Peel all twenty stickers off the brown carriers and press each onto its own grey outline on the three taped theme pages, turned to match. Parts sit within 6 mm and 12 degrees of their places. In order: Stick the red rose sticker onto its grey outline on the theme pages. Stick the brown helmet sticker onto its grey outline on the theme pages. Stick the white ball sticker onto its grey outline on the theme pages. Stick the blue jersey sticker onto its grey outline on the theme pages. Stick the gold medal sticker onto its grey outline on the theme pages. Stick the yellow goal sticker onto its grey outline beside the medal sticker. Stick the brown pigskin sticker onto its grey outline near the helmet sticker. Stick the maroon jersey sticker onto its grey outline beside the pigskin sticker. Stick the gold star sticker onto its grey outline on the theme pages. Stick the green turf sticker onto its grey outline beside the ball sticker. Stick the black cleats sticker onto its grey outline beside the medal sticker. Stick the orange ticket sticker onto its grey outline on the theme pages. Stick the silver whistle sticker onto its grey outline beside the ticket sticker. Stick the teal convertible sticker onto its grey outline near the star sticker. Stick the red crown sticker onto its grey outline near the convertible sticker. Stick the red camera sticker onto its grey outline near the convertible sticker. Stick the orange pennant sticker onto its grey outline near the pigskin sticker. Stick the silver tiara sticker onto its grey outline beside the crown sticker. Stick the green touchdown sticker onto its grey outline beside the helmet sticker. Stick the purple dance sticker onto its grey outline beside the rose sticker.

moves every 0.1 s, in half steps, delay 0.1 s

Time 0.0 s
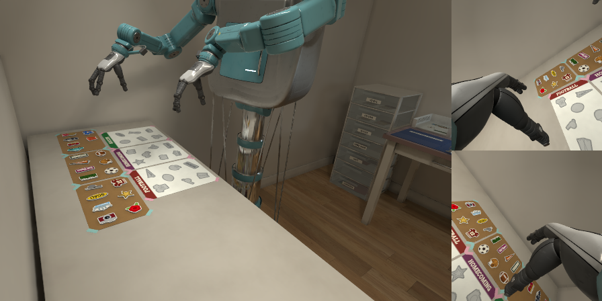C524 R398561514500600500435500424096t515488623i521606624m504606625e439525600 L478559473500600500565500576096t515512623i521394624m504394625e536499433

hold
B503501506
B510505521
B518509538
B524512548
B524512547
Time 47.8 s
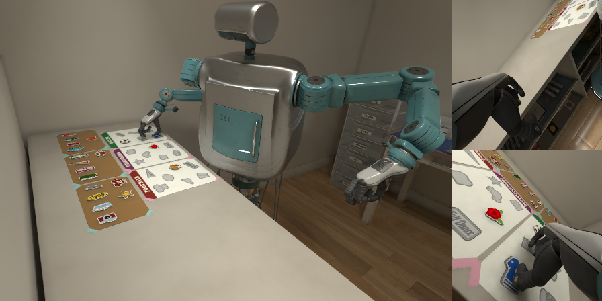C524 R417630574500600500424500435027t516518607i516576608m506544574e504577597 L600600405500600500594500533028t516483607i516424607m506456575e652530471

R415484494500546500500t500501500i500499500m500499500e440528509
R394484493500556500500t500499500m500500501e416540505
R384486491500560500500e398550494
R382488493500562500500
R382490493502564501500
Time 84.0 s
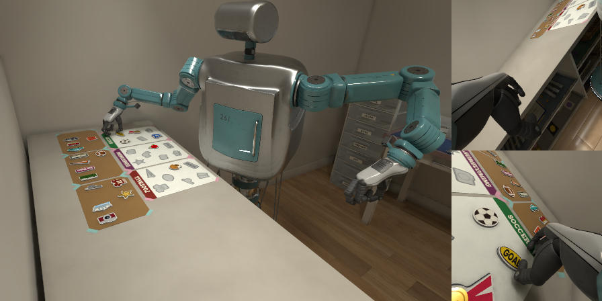C524 R370633577500600500441500420016t517525606i517569608m507544574e452588593 L600600405500600500595500533028t516483607i516424607m506456575e652530471

hold
R500492500t500497501i500503500
R501480498500496500500t499493502i499505500
R501476484500476500500t499495500
R503480467500454500500
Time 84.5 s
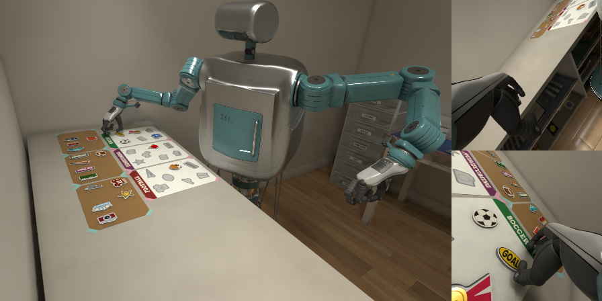C524 R370631576500600500441500419020t517522607i517571608m507544574e452587593 L600600405500600500594500533028t516483607i516424607m506456575e652530471

R504484451500428500500t500500499
R507484439500408500500
R506484434500400500500
R507486432501398498500
R507490432500398500500
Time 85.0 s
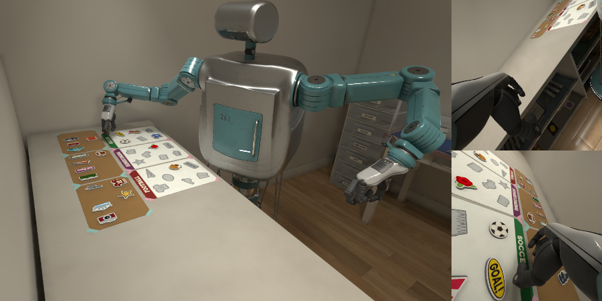C524 R372626563500600500507500400024t517520606i516574608m507544574e436580590 L600600405500600500594500533028t516483607i516424607m506456575e652530471

R506492434500400500500e422446458
R508496435500402500500e424434457
R507498437500406500500e429438448
R506502445498418499500e443452446
R506504453498430499500e460468452
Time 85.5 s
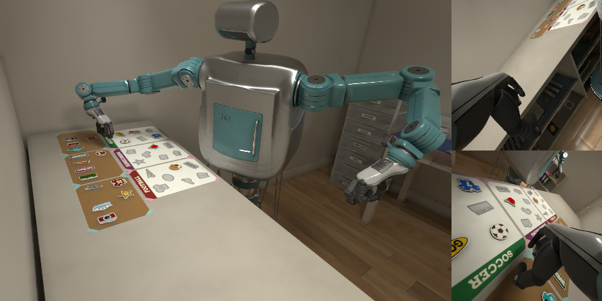C524 R374625545500600501584501446024t517520606i516574608m507544574e415566578 L600600405500600500595500533028t516483607i516424607m506456575e652530470

R508504460501436498500
R506506460501434498500
R505506455500430500500
R504508451500430500500e488526449
R504508453500432500500e488506456
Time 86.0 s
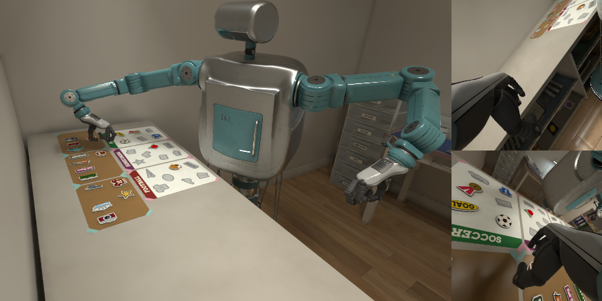C524 R375626533500600500600500508024t517520606i516574608m507544574e407565564 L600600405500600500594500533028t516483607i516424607m506456575e652530471

R504508457500438500500e486496461
R505510468500454500500e491496471
R503510478500470500500e496500482
R501504490499484502500
hold
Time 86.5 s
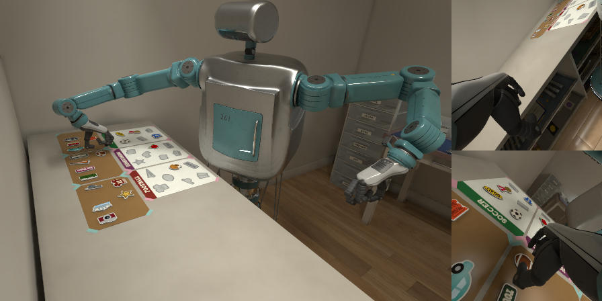C524 R376628524500600501584500554024t517520606i516574608m507544574e404566555 L600600405500600500594500533028t516483607i516424607m506456575e652530471

hold
hold
hold
R499512502499502497500
R499522502
R500526500e499504491
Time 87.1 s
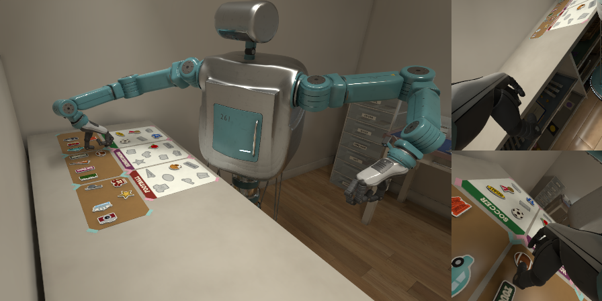C524 R376629523500600500583500556024t517520606i516574608m507544574e404566555 L600600405500600500595500533028t516483607i516424607m506456575e652530471

R500522500e498500493
R500516500e499502496
R500512500e499504496
hold
hold
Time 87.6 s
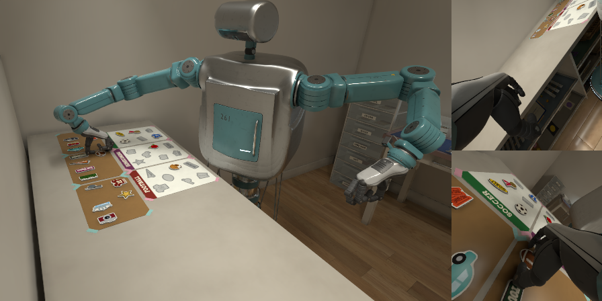C524 R376634523500600500583500555024t517520606i516574607m507544574e404567553 L600600405500600500594500533028t516483607i516424607m506456575e652530471

Rt500503500i500497500
Rt501509500i501492500
Rt501512500i501488500
Rt501510500i501488501
Rt500500499i501498499
R500506500t500506496i501493496m500500498
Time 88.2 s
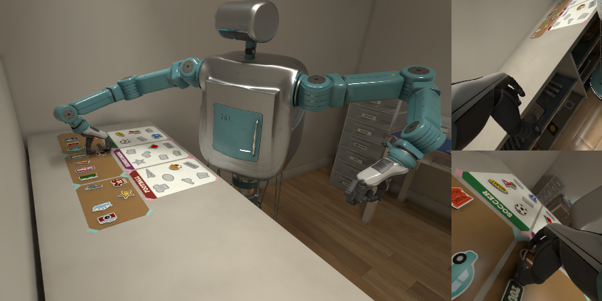C524 R376634523500600500583500555017t517524608i517568609m507544574e404567553 L600600405500600500594500533028t516483607i516424607m506456575e652530470

Rt500512494i502488493m500500497
Rt500514495i502487494m500500497
Rt501515494i503485493m500500497
R501502498m500500497
Rm500500497
R501500498m500500497
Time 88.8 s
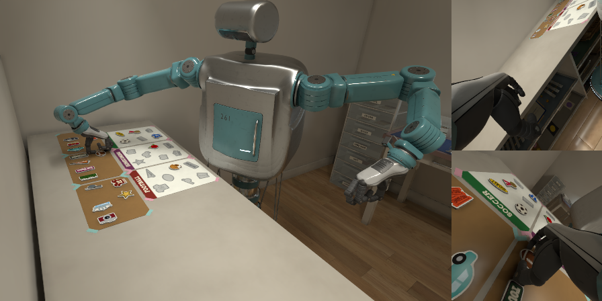C524 R376634523500600500583500555017t518523607i518568608m507544569e404567553 L600600405500600500595500533028t516483607i516424607m506456575e652530470

R501498498502500501500
R501498496514500509500t500515494m500500497e496496492
R502498494528498518500
R504498495534500523500e494500475
R504498495534500524500t500514495i502486494m500501498e493496472
